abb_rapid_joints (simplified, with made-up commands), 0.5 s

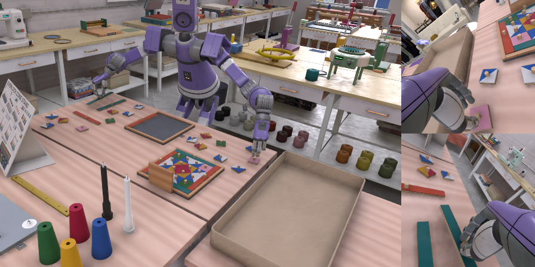R joints 40 58 -12 132 27 -108 79, 428 -353 60, 0 0 -100, 66 -75 0, 4, tips 15 37 125, 24 56 126, 6 56 126, -10 41 65. L joints 59 57 2 62 50 -68 -5, 533 617 53, 0 1 -100, -94 -34 0, 23, tips 15 -28 125, 24 -66 126, 6 -66 125, -10 -40 67. Torso joints 404. Base. Camera 1781 924 777, -81 -37 -46, -45 89 7
T_ROB_R: MoveAbsJ [39.5,58.1,-12.2,131.6,26.6,-107.9,79.1], v10, fine, tool0;
T_ROB_R: g_MoveTo 3.9;
T_ROB_R: Set_thumb [14.7,37.2,124.6];
T_ROB_R: Set_index [24.1,56.4,125.9];
T_ROB_R: Set_middle [6.2,55.8,126.2];
T_ROB_R: Set_ring [-10.4,40.6,64.6];
T_ROB_L: MoveAbsJ [58.9,57.1,1.9,62.0,49.8,-67.5,-5.5], v10, fine, tool0;
T_ROB_L: g_MoveTo 23.3;
T_ROB_L: Set_thumb [15.3,-27.5,124.6];
T_ROB_L: Set_index [23.8,-66.0,125.7];
T_ROB_L: Set_middle [6.0,-65.5,125.4];
T_ROB_L: Set_ring [-9.8,-40.3,66.5];
Set_torso [403.5];
Set_base [0.0,0.0,0.0];

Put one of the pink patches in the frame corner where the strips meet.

T_ROB_R: MoveAbsJ [56.6,47.1,-27.2,131.5,24.6,-111.3,68.9], v300, fine, tool0;
T_ROB_R: g_MoveTo 0.0;
T_ROB_R: Set_thumb [14.8,41.3,123.4];
T_ROB_R: Set_index [23.1,55.0,125.0];
T_ROB_R: Set_middle [6.1,53.5,125.3];
T_ROB_R: Set_ring [-10.4,40.6,64.5];
T_ROB_L: Set_thumb [15.2,-27.6,124.6];
T_ROB_L: Set_index [23.8,-66.2,125.7];
T_ROB_L: Set_middle [6.0,-65.8,125.5];
T_ROB_L: Set_ring [-9.8,-39.6,66.0];
